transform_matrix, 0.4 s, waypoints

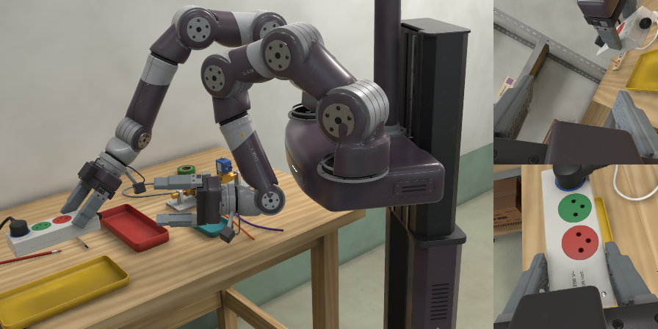R 635 -2 181, 63 39 -67, 53 -85 1, 64. L 434 72 228, 100 4 8, 9 -30 -95, 90. Base. Camera 307 1141 699, -5 -93 -35, -99 8 -7
right matrix: 0.567 0.527 0.633 0.635 0.357 -0.850 0.388 -0.002 0.742 0.006 -0.670 0.181; gripper: 0.064
left matrix: 0.011 0.090 0.996 0.434 -0.953 -0.301 0.038 0.072 0.304 -0.949 0.083 0.228; gripper: 0.090
base: 0.000 0.000 0.000

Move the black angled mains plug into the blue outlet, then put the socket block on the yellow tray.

right matrix: 0.572 0.536 0.621 0.646 0.366 -0.844 0.391 0.007 0.734 0.003 -0.679 0.092; gripper: 0.053
left matrix: 0.012 0.090 0.996 0.435 -0.953 -0.301 0.039 0.072 0.304 -0.949 0.082 0.227
